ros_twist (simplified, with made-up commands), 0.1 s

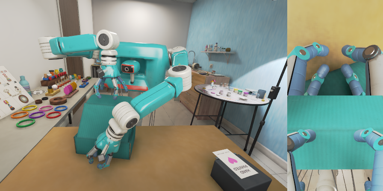R 409 -27 240, -1 0 -100, -67 -75 1, 114, tips 0 -45 123, 44 0 123, 0 82 117, -84 0 117. L 565 -15 37, 5 -47 -88, 74 -58 35, 31, tips 0 22 123, 22 0 123, 0 -22 123, -22 0 123. Base. Camera 919 182 425, -94 -11 -32, -14 99 6

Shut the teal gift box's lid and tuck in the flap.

right_twist: {linear: {x: 0.006, y: 0.000, z: -0.007}, angular: {x: 0.00, y: 0.00, z: 0.00}}
right_gripper: {position: 0.117}
right_thumb: {thumb_x: 0.000, thumb_y: 0.000, thumb_z: 0.000}
right_index: {index_x: 0.000, index_y: 0.000, index_z: 0.000}
right_middle: {middle_x: 0.000, middle_y: 0.009, middle_z: -0.004}
right_ring: {ring_x: 0.000, ring_y: 0.000, ring_z: 0.000}
left_twist: {linear: {x: 0.000, y: 0.000, z: 0.000}, angular: {x: 0.00, y: 0.00, z: 0.00}}
left_gripper: {position: 0.032}
left_thumb: {thumb_x: 0.000, thumb_y: 0.000, thumb_z: 0.000}
left_index: {index_x: 0.000, index_y: 0.000, index_z: 0.000}
left_middle: {middle_x: 0.000, middle_y: 0.000, middle_z: 0.000}
left_ring: {ring_x: 0.000, ring_y: 0.000, ring_z: 0.000}
cmd_vel: {linear: {x: 0.000, y: 0.000}, angular: {z: 0.00}}
